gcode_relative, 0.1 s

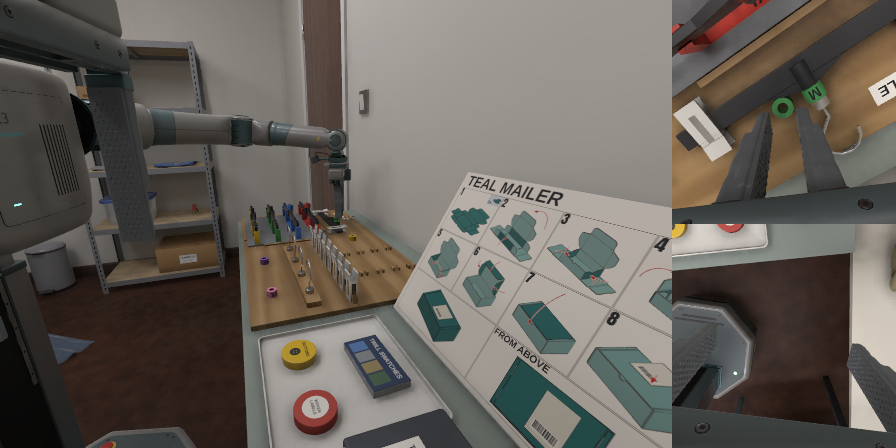R 456 -392 277, 0 0 -100, 0 -100 0, 128. L 679 524 54, 0 0 -100, 19 98 0, 25. Base. Camera 612 -589 352, 5 96 -29, 100 -6 -3

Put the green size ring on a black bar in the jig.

T2 G91 G1 X-0.1 Y0.0 Z-1.9
